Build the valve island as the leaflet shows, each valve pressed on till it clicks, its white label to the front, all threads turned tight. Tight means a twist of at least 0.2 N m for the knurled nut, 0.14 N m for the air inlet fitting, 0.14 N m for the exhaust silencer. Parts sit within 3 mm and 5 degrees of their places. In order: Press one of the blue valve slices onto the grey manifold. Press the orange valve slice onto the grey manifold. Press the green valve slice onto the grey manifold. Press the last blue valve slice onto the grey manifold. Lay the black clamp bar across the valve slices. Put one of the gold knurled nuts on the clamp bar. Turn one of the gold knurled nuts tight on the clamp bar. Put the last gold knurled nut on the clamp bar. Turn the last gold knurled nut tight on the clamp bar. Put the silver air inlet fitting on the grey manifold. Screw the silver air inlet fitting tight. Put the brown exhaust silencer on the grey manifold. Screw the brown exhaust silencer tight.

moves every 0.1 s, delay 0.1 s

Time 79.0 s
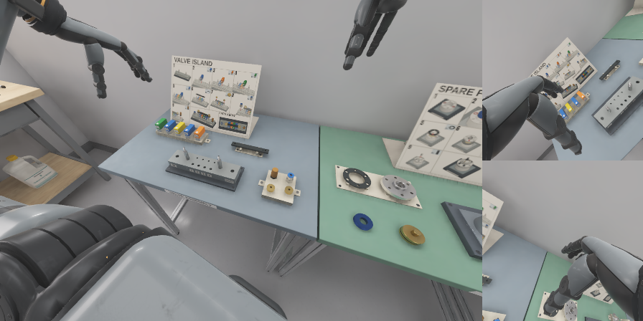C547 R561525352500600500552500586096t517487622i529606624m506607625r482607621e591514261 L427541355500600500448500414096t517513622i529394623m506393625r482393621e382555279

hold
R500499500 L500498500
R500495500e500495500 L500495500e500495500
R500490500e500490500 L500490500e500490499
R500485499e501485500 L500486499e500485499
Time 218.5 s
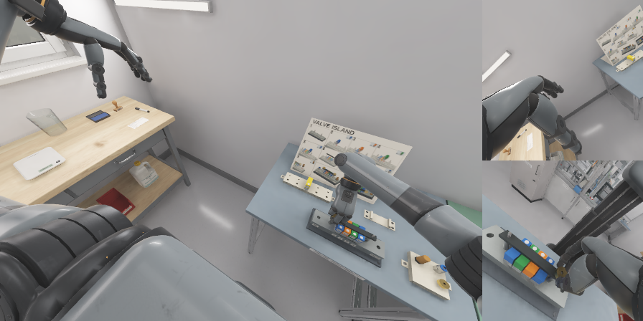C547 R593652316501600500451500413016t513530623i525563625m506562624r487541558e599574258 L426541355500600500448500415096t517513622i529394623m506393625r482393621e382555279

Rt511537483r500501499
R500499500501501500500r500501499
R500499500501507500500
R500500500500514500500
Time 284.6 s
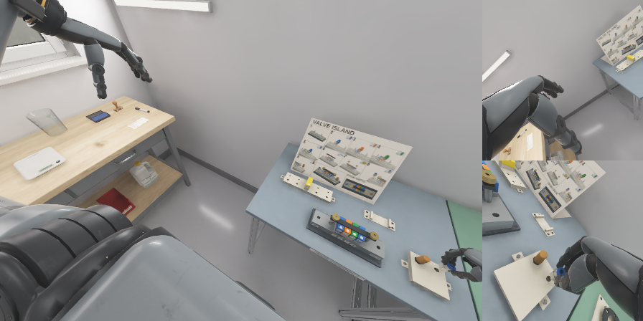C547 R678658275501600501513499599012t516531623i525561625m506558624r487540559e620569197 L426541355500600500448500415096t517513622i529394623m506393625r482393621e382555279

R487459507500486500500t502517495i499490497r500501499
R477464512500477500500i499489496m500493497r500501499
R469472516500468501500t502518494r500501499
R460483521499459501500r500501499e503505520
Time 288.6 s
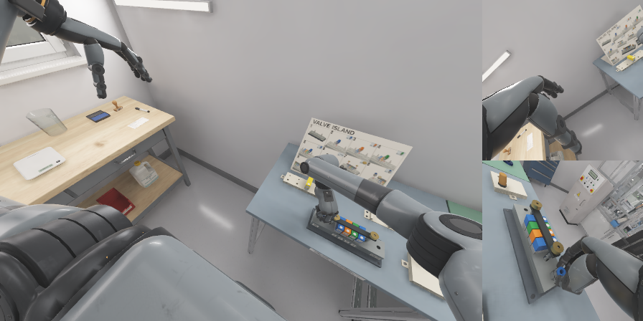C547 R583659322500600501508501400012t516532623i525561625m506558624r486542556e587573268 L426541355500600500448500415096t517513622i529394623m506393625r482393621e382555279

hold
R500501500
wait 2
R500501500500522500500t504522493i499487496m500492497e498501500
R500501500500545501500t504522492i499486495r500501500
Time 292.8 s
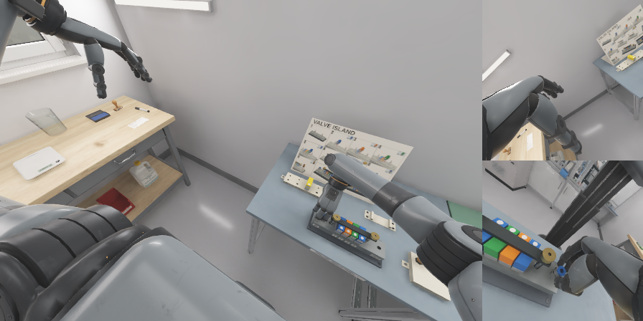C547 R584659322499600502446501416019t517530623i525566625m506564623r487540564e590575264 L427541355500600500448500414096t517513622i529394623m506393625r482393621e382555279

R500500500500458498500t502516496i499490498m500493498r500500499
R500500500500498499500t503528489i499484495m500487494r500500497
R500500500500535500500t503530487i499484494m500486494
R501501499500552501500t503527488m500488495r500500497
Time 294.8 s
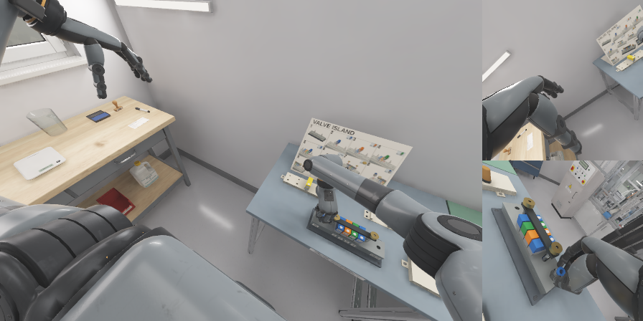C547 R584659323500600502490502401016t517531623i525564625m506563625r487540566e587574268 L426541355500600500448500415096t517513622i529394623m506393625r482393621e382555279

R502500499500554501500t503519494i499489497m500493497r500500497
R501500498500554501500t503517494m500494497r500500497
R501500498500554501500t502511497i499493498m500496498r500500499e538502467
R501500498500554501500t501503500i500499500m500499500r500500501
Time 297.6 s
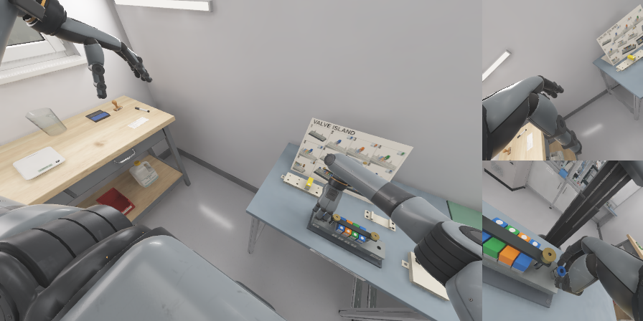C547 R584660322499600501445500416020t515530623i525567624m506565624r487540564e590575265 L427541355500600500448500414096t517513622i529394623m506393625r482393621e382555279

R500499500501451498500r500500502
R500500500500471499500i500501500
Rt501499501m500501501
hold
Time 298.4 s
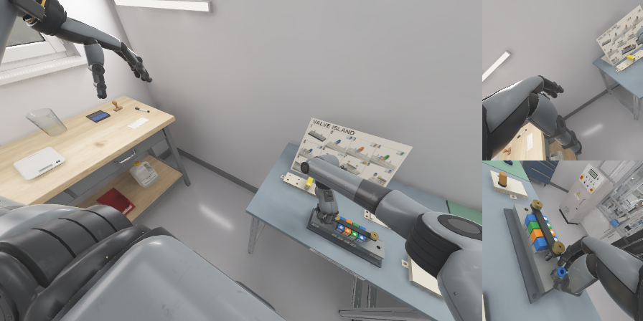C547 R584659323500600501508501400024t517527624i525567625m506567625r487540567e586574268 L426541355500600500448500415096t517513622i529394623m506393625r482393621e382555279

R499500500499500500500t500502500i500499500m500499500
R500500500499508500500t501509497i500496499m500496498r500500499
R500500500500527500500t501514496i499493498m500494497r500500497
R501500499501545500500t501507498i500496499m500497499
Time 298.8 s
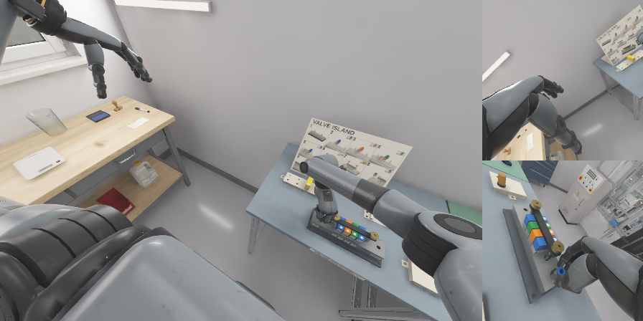C547 R584659323501600501504501400015t517532624i525564625m506562624r487540566e585574269 L426541355500600500448500415096t517513622i529394623m506393625r482393621e382555279

R501500499501553501500t501508498i500495499m500497499r500500497e514502492
R501500499500554501500t501510497i500494498m500496499r500500497
R501500499500554501500r500500497
R501500499501554501500t501507498i500496499m500497499r500500499e540500466
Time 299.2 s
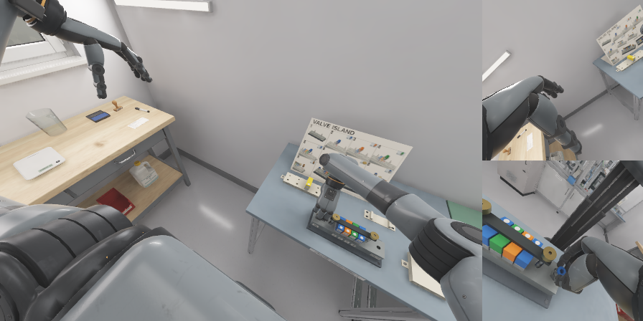C547 R584660322501600501437501422014t516533623i525564624m506561624r487540562e590575265 L426541355500600500448500415096t517513622i529394623m506393625r482393621e382555279

R501500499501554501500t501502500i500499500m500500499r500500501
R501500498500541501500t500499500i500501500m500501500r500500502
R500500499500501501500t500498500i500502500m500502500
R499501501501464500500t501498500i500503500m500502500
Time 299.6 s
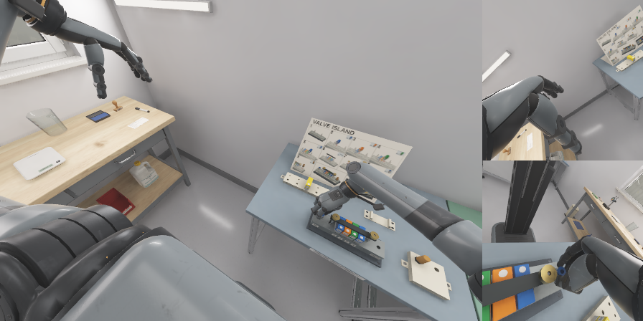C547 R584660322501600500401501484015t516532623i525564625m506562624r487540562e605575250 L426541355500600500448500415096t517513622i529394623m506393625r482393621e382555280

R499501502500448500500t501497500i500503500m500502500e462498540
R498500502500445499500t500497500m500503500
R499498501500444499500r500500501
R500498499500444499500t500503500i500496500m500496500r500500504
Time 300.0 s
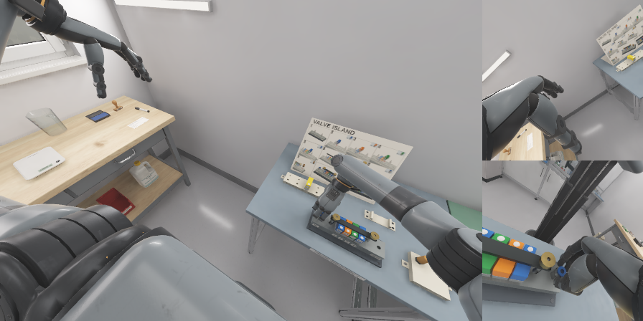C547 R584660322500600501430501429022t517528623i525567624m506565624r487540563e593575262 L426541355500600500448500414096t517513622i529394623m506393625r482393621e382555279

R500499499500445498500t500504500m500496500e485494512
R500500500500458498500i500496500m500496500
R500500500499498499500t501504499
R501500500499535500500t502515496i499493498m500494498r500500498
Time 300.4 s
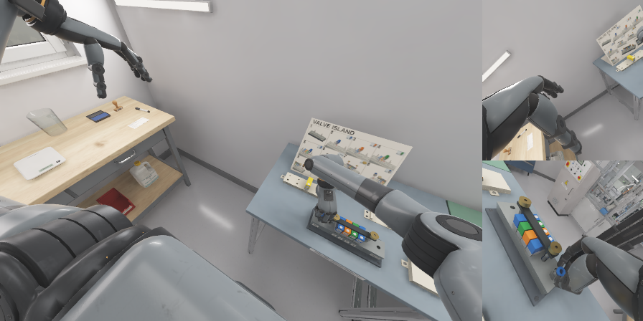C547 R584660323500600501495501400017t517531624i525565625m506562624r487540567e586574269 L426541355500600500448500415096t517513622i529394623m506393625r482393621e382555280

R502501500500551500500t502523492i499489496m500491496r500500497
R502501499500554501500i499489496r500500497e523501484
R502500498501554501500t503519493i499488496m500492497r500500497
R501500498501554501500t503512496i499493498m500495498r500500499
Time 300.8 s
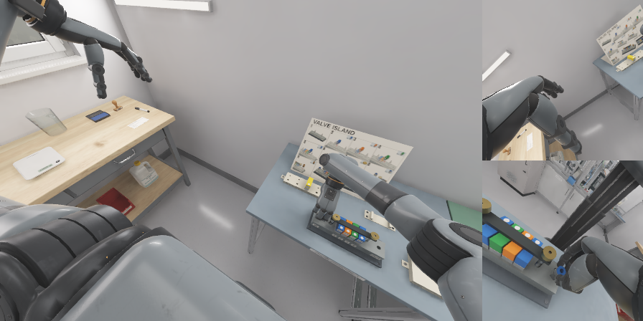C547 R584660322501600501437501422012t515534623i525564624m506560623r487540564e590576264 L426541355500600500448500415096t517513622i529394623m506393625r482393621e382555279

R501500498500554501500t501503500i500498500m500499500r500500501e540501458
R501500498500541501500t500499500i500501500m500501500r500500502
R500500498500501500500t500499500i500502500m500502500
R499501499500464500500t501499500i500502500
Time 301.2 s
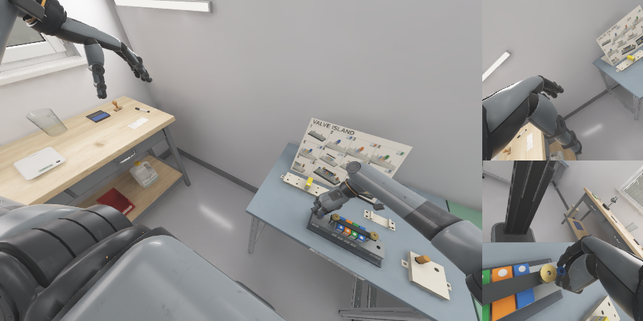C547 R584660323500600500401501484014t515532623i525565625m506561624r487540564e605576250 L426541355500600500448500415096t517513622i529394623m506393625r482393621e382556279

R499501501500447500500t501498500i500503500m500501499e462498540
R499500502500445499500t500498499i500502500m500502499
R499499501500445499500t500498499i500501500
R499499499500445499500t501502500i500496500m500503501r500500502e474496519
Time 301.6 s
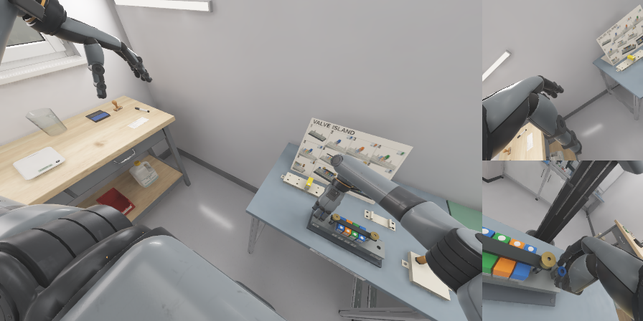C547 R584660322500600501430501429019t516530623i525567625m506563623r487540564e593576262 L426541355500600500448500414096t517513622i529394623m506393625r482393621e382555279

R499499499500445499500
R499499500500458498500t501502501i500495500m500502501
R499500500500498499500t501504499i500498499m500498499
R501500501500535500500t502518494i499492497m500491497r500500498
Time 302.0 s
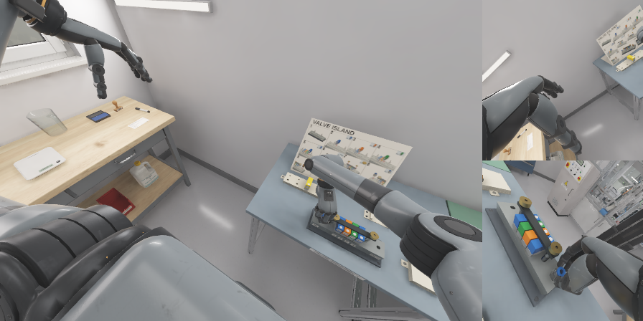C547 R584660323500600501496501400019t517530623i525564625m506566624r487540566e586575268 L426541355500600500448500415096t517513622i529394623m506393625r482393621e382556279

R502501500500551500500t504530487i499485494m500485494r500500497e511502493
R502501499500554501500t505531486i499483494m500487494
R501500498500554501500i499482494m500489496r500500497
R501500498500554501500t504519493i499488497m500493498r500500499e539499465
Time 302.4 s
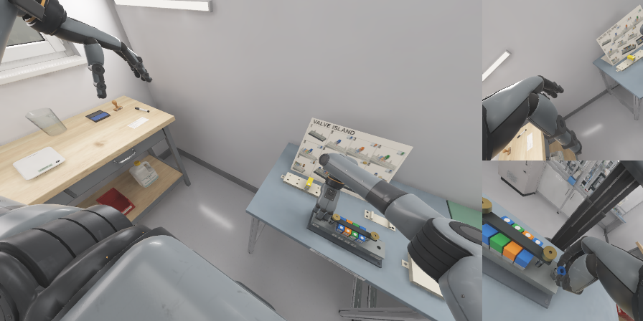C547 R584660322501600501437501422011t515534622i525564624m506560622r487540564e590575264 L426541355500600500448500415096t517513622i529394623m506393625r482393621e382555279

R501500498501554500500t501505498i500497499m500498499r500500501
R500500498501541500500t500499500i500501500m500501500
R500500498500501501500t500499500i500502500m500502500
R499500500500464501500t501499500i500502500m500502500
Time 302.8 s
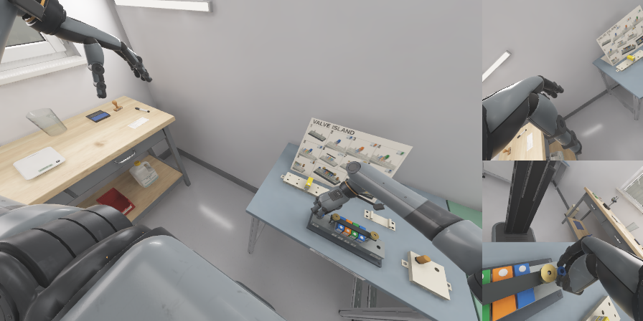C547 R584660323501600501401501484014t515533622i525564624m506561623r487540564e605575250 L426541355500600500448500415096t517513622i529394623m506393625r482393621e382555280

R498501501500448500500t501499500e462498540
R498500501500445499500m500500499
R499499501500444498500
R499499500500445499500t501498501i500497500m500500502r500500503
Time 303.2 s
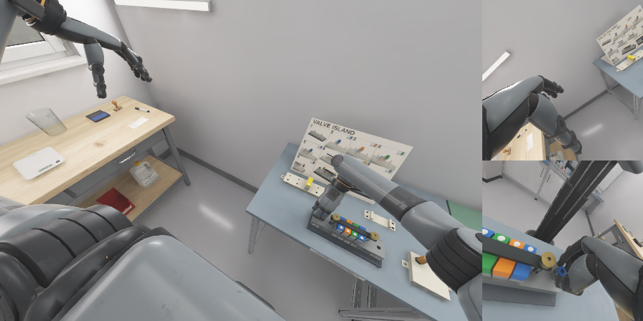C547 R584660322500600501430500429018t515531623i525566624m506563623r487540564e592576262 L426541355500600500448500414096t517513622i529394623m506393625r482393621e382555279

R499499499500445499500t501497501i500496500e486495511
R499499500500458499500t501498501i500496500m500498502
R500500500500498499500t501509498i500497499m500498499r500500499
R501500501500535499500t503523493i499490497m500492496r500500497
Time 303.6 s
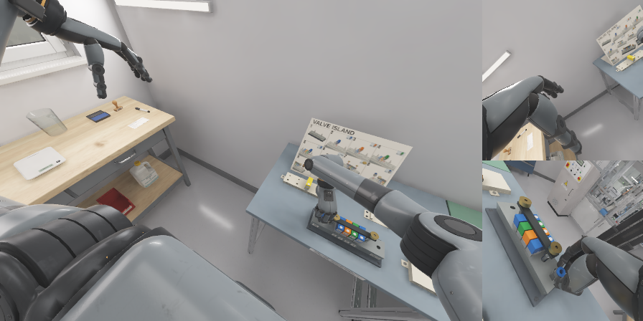C547 R584660323500600501496501400019t516528623i525564625m506563625r487540567e586574268 L426541355500600500448500415096t517513622i529394623m506393625r482393621e382556279

R502501500500551500500t504531487i499485494m500488493
R502501499500554501500t504526489i499486495m500491495r500500497e523501484
R501500498500555501500t504524491i499485495m500491497r500500497
R501500498501554501500t503515495i499490497m500494498r500500499
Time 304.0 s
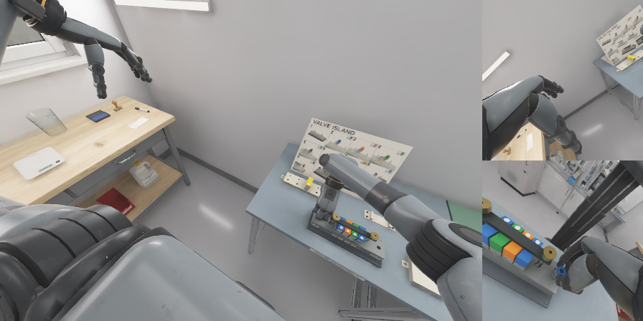C547 R584660322501600501437501422011t515534622i525564624m506560622r487540563e590576264 L426541355500600500448500415096t517513622i529394623m506393625r482393621e382555279

R501500498501554501500t501504499i500497499m500498499r500500501e542500458
R500500498500541501500t500499500i500501500m500501500r500500502
R500500499500501501500t500499500i500501500m500501500
R499501500500464500500t501499500i500502500m500501500
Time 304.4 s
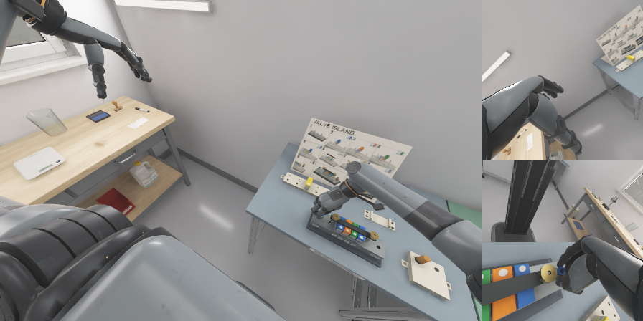C547 R584660323501600500401501484014t515532623i525564624m506561623r487540563e605576250 L426541355500600500448500415096t517513622i529394623m506393625r482393621e382555280

R498501501500448499500t501498500i500502500m500501499
R498500501500445499500m500502499e461496536
R499499500500445499500
R500498499500445499500
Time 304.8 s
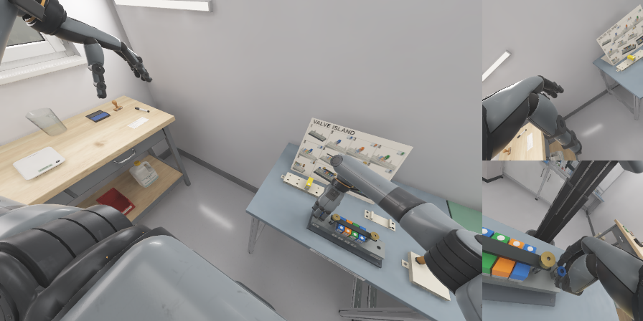C547 R584660322500600501430501429019t516530623i525567625m506563623r487541564e592576262 L427541355500600500448500414096t517513622i529394623m506393625r482393621e382555279

R499499499500445499500t500498500m500501501r500500501
R499500500500451499500t501497500m500502501r500500502e496494506
R499501500500471499500m500502501
Rt501498501m500502501
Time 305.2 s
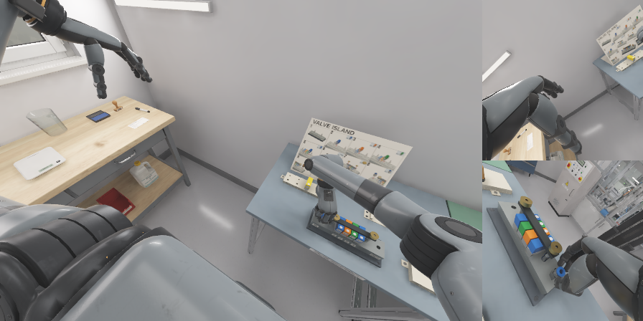C547 R583660323500600501500501400021t516528623i525567625m506565623r487540565e586575268 L426541355500600500448500415096t517513622i529394623m506393625r482393621e382555279

Ri500501500r500500501
Rm500501501
hold
Rt500502500i500499500
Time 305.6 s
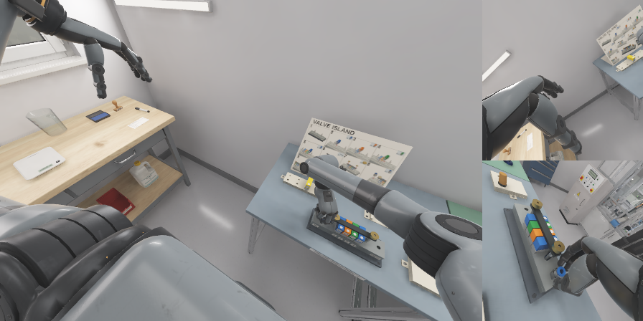C547 R583660322500600501508501400025t517526624i525568625m506567624r487540566e586574268 L426541355500600500448500415096t517513622i529394623m506393625r482393621e382555279

Rt500506500i500495500m500495500
hold
Ri500495500m500495500
Rt500505498i500498499m500499499
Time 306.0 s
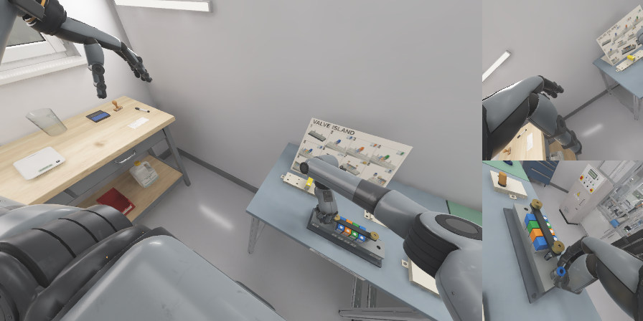C547 R584660322500600501508501400017t517531624i525565625m506564625r487540566e586574268 L426541355500600500448500415096t517513622i529394623m506393625r482393621e382555279

R501499500500516500500t501510497i500496498m500498498r500500497
R501500500500538500500
R501500500500551500500t502510497i500495499m500497499r500500497
R501500499500554501500t503516495i499492498m500495498r500500497e517501488
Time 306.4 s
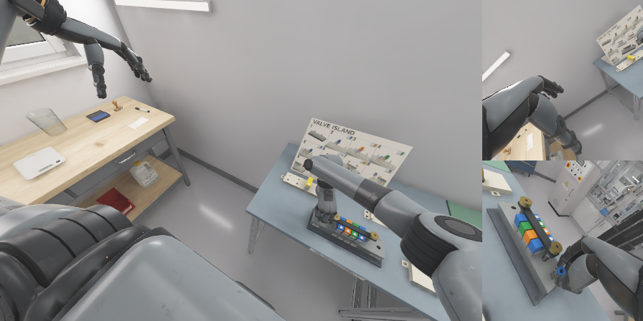C547 R584660322501600501482501402014t516532623i525564624m506562623r487541564e586575268 L426541355500600500448500415096t517513622i529394623m506393625r482393621e382555279

R501500498500554501500t503519493i499489497m500493497r500500497
R501499498500554501500
R501499498500554501500t501508498i500496499m500498499r500500501e541501461
R500499498501552501500t501499500i500501500m500501500
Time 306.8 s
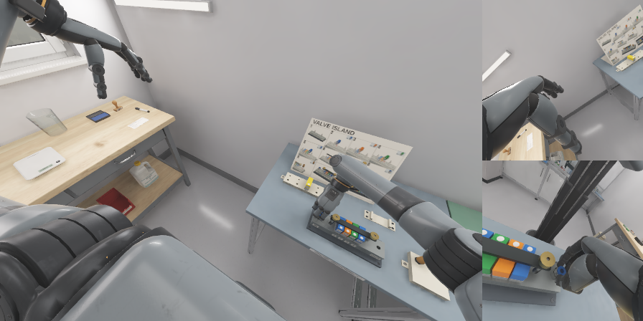C547 R584660322501600500417501445012t516534623i525564624m506560623r487541561e596576259 L426541355500600500448500415096t517513622i529394623m506393625r482393621e382556279

R500499498501522501500t501498500i500502500m500502500
R500500499500479501500t501498500i500502500m500502500
R499500501500453500500t500498500i500502500m500502500e466498539
R498500502500446499500t500498500i500502500
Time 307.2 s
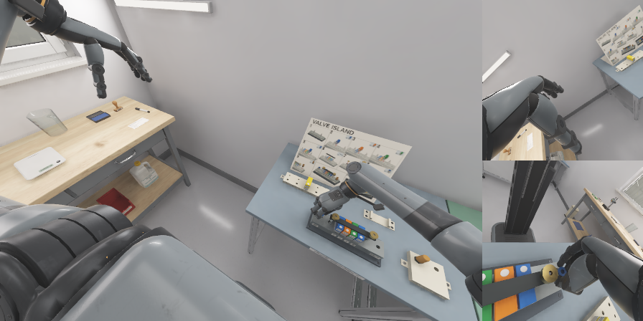C547 R584660323500600501405500470017t516531623i525566624m506564623r487541562e602577254 L426541355500600500448500415096t517513622i529394623m506393625r482393621e382555280

R498499502500445499500t500498500i500501500
R499500499500445499500t500500501i500499500m500502501r500500505
R500499499500445499500t500503500i500496500m500498501e480495515
R500499499500446498500m500497501r500500503
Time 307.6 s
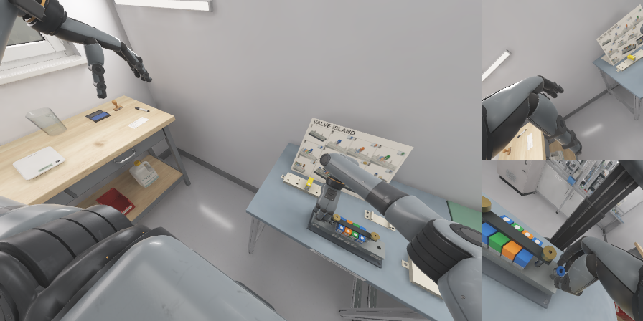C547 R584660322500600501454501411021t516529623i525567624m506565623r487540564e588576266 L427541355500600500448500414096t517513622i529394623m506393625r482393621e382555279

R499499500500476499500t501501500m500499500
R500500500500520500500t501510498i500497499m500498499r500500499
R501501500500546500500t502520493i499492497m500493496r500500497
R502501500500553500500t503523491i499490496m500492496e515501489
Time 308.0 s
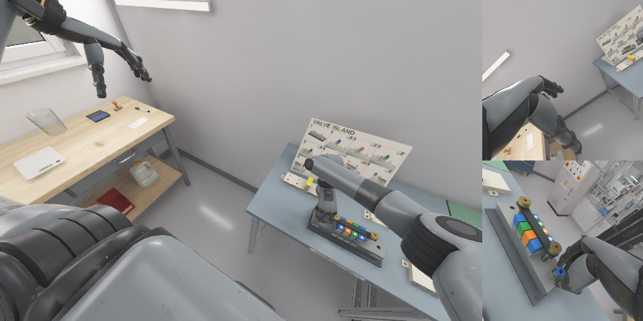C547 R584659322500600501481501402016t517531623i525564625m506563624r487540566e586575268 L427541355500600500448500415096t517513622i529394623m506393625r482393621e382555279

R501501498500554501500t504523491i499487496m500492497r500500497
R501500498500555501500t504519493i499489497m500494498r500500498
R501500497500554501500t502508498i500495499m500497499r500500499e541501461
R500500497501553501500t500499500i500501500m500501500r500500502
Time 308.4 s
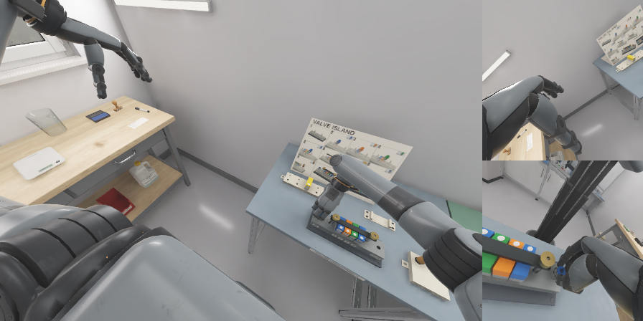C547 R584660323501600500417501444012t515534623i525564624m506560623r487541563e596576259 L426541355500600500448500415096t517513622i529394623m506393625r482393621e382555279

R500500498501523501500i500501500m500501500r500500502
R500500499500480500500t500499500i500502500m500502500
R499501500500453499500t501498500i500502500m500502500
R498501501500445499500i500502500m500501499e461497539
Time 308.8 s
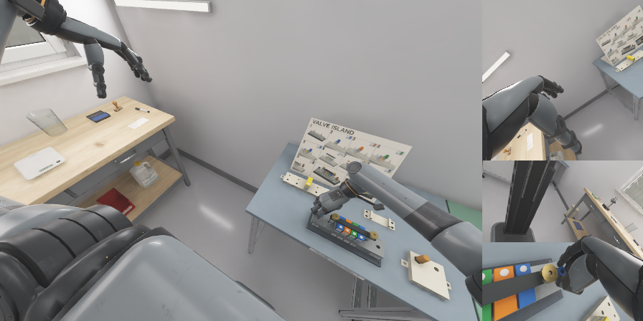C547 R584660323500600501404501471016t515532623i525566624m506563623r487540564e602577254 L426541355500600500448500415096t517513622i529394623m506393625r482393621e382555280

R498499501500445499500i500501500
R498498500499445499500t502500500m500502501r500500502
R499499499499445499500t501502500i500496500m500499502e478496516
R499500500500447499500t501499501
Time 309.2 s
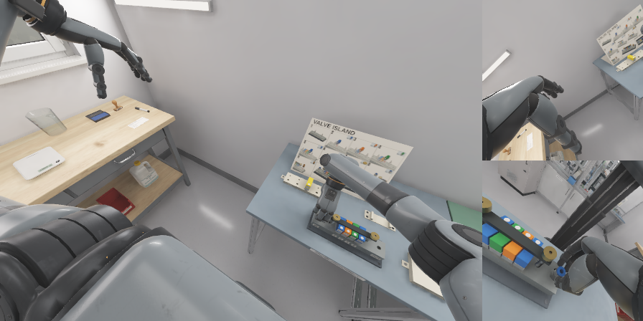C547 R584660322500600501454501411019t516530623i525567624m506564623r487540565e588576266 L427541355500600500448500414096t517513622i529394623m506393625r482393621e382555279

R500500501500477499500i500496500m500497500
R500500500500520500500t501504499i500499500
R501501500500546500500t502517495i500494498m500494497r500500498
R502501500500553500500t503526490i499489496m500490495r500500497e516501488
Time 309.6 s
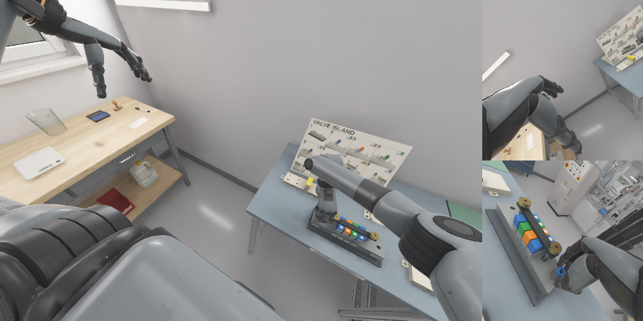C547 R584660322501600501481501402017t517530624i525564625m506562624r487541566e586575268 L427541355500600500448500415096t517513622i529394623m506393625r482393621e382555279

R502501499501554500500i499488496
R501500498501555501500t503521492m500492497r500500498
R501500497501555501500t501509498i500495499m500497499r500500499e542502461
R500500498500553501500t500499500i500501500m500501500r500500501
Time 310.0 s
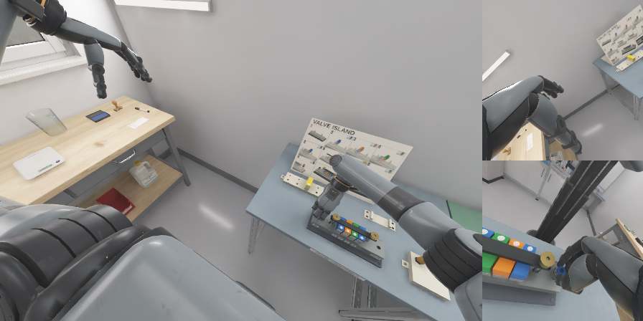C547 R584660322501600501417501444012t516534622i525564624m506560623r487541563e596577259 L426541355500600500448500415096t517513622i529394623m506393625r482393621e382555279

R500500498500522501500t501498500r500500502
R500500499501480501500t501498500i500502500m500501500
R499501501500453500500t501498500i500502500m500501500e467497536
R498500501500446499500
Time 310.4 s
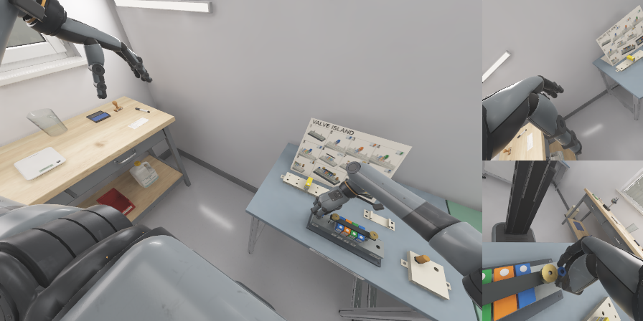C547 R584660323500600501404500470017t516531623i525565624m506563623r487541565e602577253 L426541355500600500448500415096t517513622i529394623m506393625r482393621e382556280

R498499501500445499500t500499500i500500499m500501499
R499499500500445499500i500500501m500501501r500500502e468496524
R499499500500445499500t501502501i500497501m500498502
R499500500500447498500
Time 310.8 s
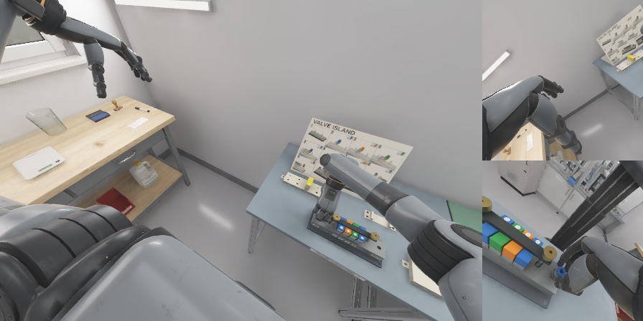C547 R584660322500600501455501411019t516530623i525567624m506564623r487541565e588576266 L427541355500600500448500415096t517513622i529394623m506393625r482393621e382555279

R499501500500477499500t501501500i500498499m500499500
R500500500500520499500t501508497i500495498m500497498r500500499
R501501500500546500500t501512496i499493498m500496497r500500497e506501496
R502501499500553501500t501510497i500494498m500497498
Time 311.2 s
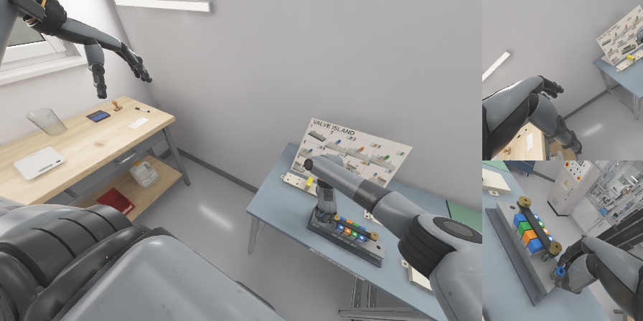C547 R584660323501600501482501402015t517532623i525564624m506562624r487541566e586576268 L427541355500600500448500415096t517513622i529394623m506393625r482393621e382556279

R502500499500554501500t502515495i499492498m500495498r500500497
R501500498500555500500t503517494i499490497m500494498r500500498e537503469
R501500498501555500500t502508498i500496499m500497499r500500499
R501500498501553501500t501499500i500501500m500501500r500500502e541499455
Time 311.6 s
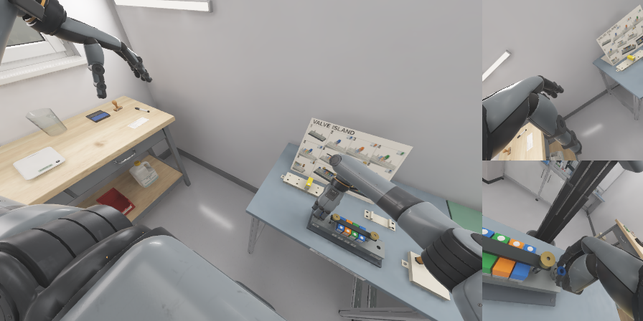C547 R584660322501600500417501444012t516533622i525563624m506560623r487541563e596577260 L426541355500600500448500415096t517513622i529394623m506393625r482393621e382555279

R500500498501522501500t501498500i500502500m500502500r500500502
R500500499500480501500t500498500i500502500m500502500
R499501501500453500500t500498500i500502500m500502500
R498500502500446500500t500498500i500501500
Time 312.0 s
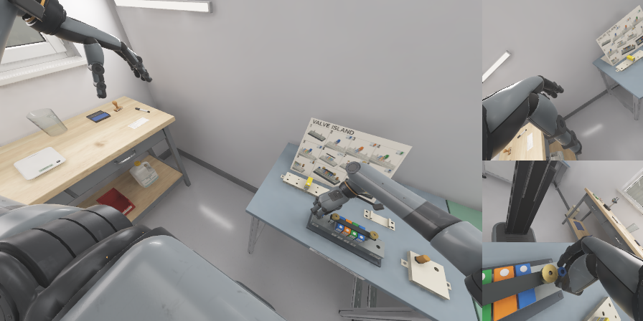C547 R584660323500600501405501470017t516531623i525565624m506563624r487541564e602577254 L426540355500600500448500415096t517513622i529394623m506393625r482393621e382555280

R498499501500445499500e463496533
R499499500500445499500t500498500m500502500r500500501
R500499499500445498500t500498500i500501500
R499499499500446498500t501497501m500502501r500500502e493494508
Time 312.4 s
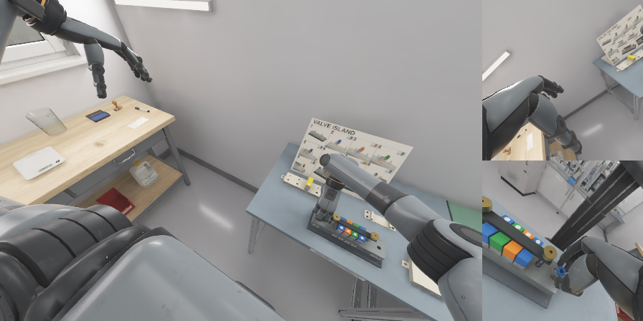C547 R584660322500600501455501411020t516529623i525567624m506565624r487541565e588576266 L427541355500600500448500415096t517513622i529394623m506393625r482393621e382555279

R499500501500461499500m500502501
R499501501500483499500
R500500500500496500500
hold
